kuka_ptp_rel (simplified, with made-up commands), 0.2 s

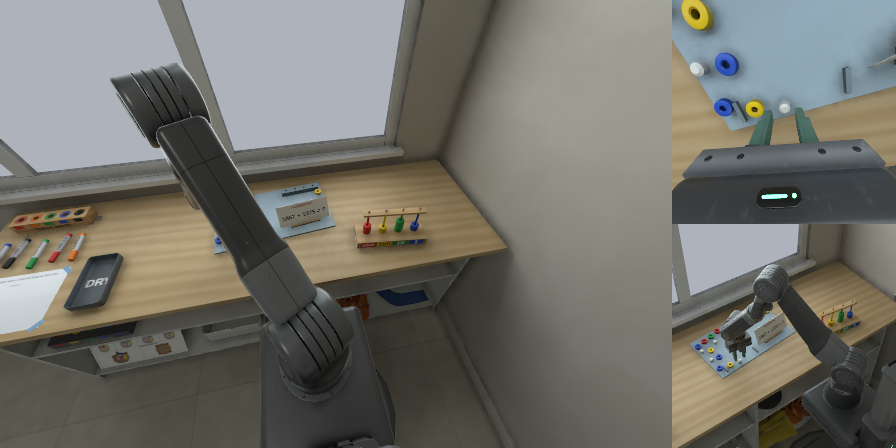R joints -30 55 86 0 39 37, 533 201 54, 0 0 -100, -11 -99 0, 32. Torso joints 485. Base. Head -11 49. Camera -91 -14 764, 64 -13 -75, -20 -98 0

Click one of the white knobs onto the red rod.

PTP_REL {A1 -0.03, A2 -0.01, A3 0.05, A4 0.00, A5 -0.04, A6 0.02}
